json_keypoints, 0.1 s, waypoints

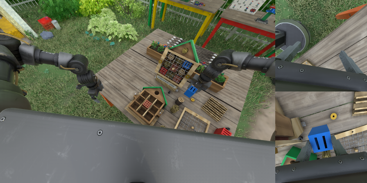R 513 -366 171, 1 0 -100, -59 -81 0, 53. L 391 325 160, 0 0 -100, 100 7 0, 110. Base. Camera 115 8 775, 48 6 -88, 12 -99 0
{"right": {"points": [512.5, -365.3, 291.0, 534.7, -336.1, 171.0, 491.8, -395.2, 170.9]}, "left": {"points": [390.7, 325.8, 280.0, 455.5, 329.6, 159.9, 325.8, 320.9, 160.1]}, "base": [0.0, 0.0, 0.000]}

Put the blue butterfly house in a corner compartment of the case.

{"right": {"points": [491.4, -316.2, 295.8, 510.4, -290.8, 175.8, 472.1, -341.2, 175.8]}, "left": {"points": [390.3, 324.8, 280.5, 454.7, 330.0, 160.3, 325.1, 319.9, 160.6]}, "base": [-0.2, 0.0, 0.000]}
